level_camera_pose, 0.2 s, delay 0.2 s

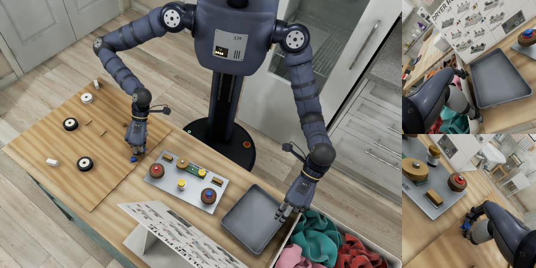R -188 1051 659, 0 100 1, -22 1 -98, 14, tips 15 31 124, 24 60 125, 6 61 125, -10 42 56, -22 41 51. L 335 957 396, 0 100 0, 54 0 84, 96, tips 15 12 123, 24 -105 124, 6 -106 125, -10 -40 66, -21 -39 60. Base. Camera 1075, 4 82 58, 100 -5 0
R453763415500600501478501402014t500500500i500500500m500500500r500500500l500500500 L584739349500600500554500584096t500500500i500500500m500500500r500500500l500500500 B500500500

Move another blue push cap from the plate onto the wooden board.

R453763415500600501478501402026t500492500i500509500m500508500r500500501l500500501 Ll500500499
